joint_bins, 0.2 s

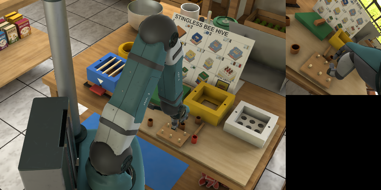R joints -50 29 136 -23 0, 331 342 67, 0 0 -100, 65 76 0, 8, tips 17 30 107, 18 64 108, 6 44 74. Torso joints 708. Base. Camera 64 -586 1053, 9 75 -66, 99 -9 4

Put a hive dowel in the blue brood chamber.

129 128 128 128 127 22 128 128 128 128 128 128 128 128 128 128 97 129 117
